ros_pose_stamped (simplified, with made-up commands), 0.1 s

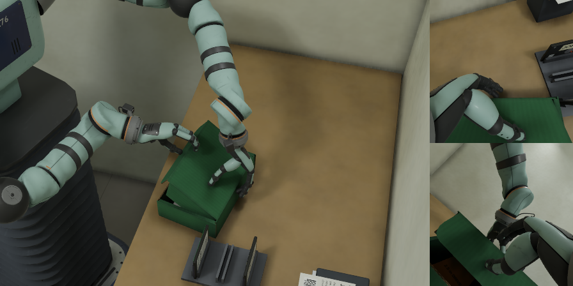R 445 165 139, 57 31 -76, 73 24 64, 39, tips 13 15 104, 18 66 106, 3 66 105. L 562 160 76, -21 -59 -78, -65 -51 56, 71, tips 13 4 104, 18 -81 105, 3 -77 105. Base. Camera 1003 -580 1211, -36 56 -75, 84 54 0
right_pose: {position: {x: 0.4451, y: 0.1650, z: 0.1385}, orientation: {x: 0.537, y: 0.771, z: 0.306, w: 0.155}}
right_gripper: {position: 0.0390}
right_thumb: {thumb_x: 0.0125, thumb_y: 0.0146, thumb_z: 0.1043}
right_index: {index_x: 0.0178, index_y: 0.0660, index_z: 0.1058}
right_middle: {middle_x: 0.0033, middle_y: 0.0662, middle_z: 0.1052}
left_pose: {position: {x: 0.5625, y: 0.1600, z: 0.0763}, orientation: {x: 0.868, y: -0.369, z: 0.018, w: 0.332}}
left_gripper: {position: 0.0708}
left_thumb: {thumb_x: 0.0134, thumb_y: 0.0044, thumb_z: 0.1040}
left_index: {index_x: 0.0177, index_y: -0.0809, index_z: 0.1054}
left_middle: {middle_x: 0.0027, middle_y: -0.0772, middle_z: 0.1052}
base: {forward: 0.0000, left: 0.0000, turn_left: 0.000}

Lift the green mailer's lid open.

right_pose: {position: {x: 0.4269, y: 0.1594, z: 0.1381}, orientation: {x: 0.539, y: 0.772, z: 0.301, w: 0.150}}
right_gripper: {position: 0.0494}
right_thumb: {thumb_x: 0.0115, thumb_y: 0.0083, thumb_z: 0.1043}
right_index: {index_x: 0.0178, index_y: 0.0708, index_z: 0.1058}
right_middle: {middle_x: 0.0033, middle_y: 0.0705, middle_z: 0.1052}
left_pose: {position: {x: 0.5634, y: 0.1610, z: 0.0746}, orientation: {x: 0.871, y: -0.367, z: 0.019, w: 0.328}}
left_gripper: {position: 0.0658}
left_thumb: {thumb_x: 0.0124, thumb_y: 0.0011, thumb_z: 0.1050}
left_index: {index_x: 0.0176, index_y: -0.0809, index_z: 0.1054}
left_middle: {middle_x: 0.0022, middle_y: -0.0735, middle_z: 0.1050}
base: {forward: 0.0001, left: 0.0000, turn_left: 0.000}
